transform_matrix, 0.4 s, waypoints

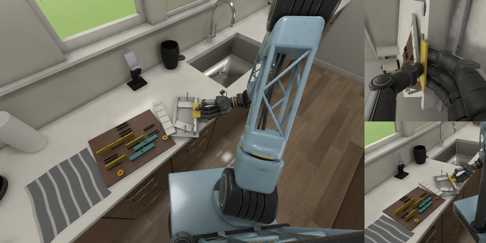R 535 35 990, 16 89 -43, -8 -42 -90, 0, tips 0 -14 175, 30 8 177, 0 8 177, -30 8 177. Camera 11 195 1678, 55 -6 -83, -11 -99 0
matrix: 0.984 -0.075 0.162 0.535 -0.178 -0.419 0.890 0.035 0.001 -0.905 -0.426 0.990; gripper: 0.000; thumb: 0.000 -0.014 0.175; index: 0.030 0.008 0.177; middle: 0.000 0.008 0.177; ring: -0.030 0.008 0.177

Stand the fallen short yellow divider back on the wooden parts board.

matrix: 0.993 -0.009 0.116 0.538 -0.095 -0.635 0.767 0.042 0.067 -0.773 -0.631 1.066; thumb: 0.000 0.013 0.160; index: 0.030 -0.005 0.171; middle: 0.000 -0.005 0.171; ring: -0.030 -0.004 0.171
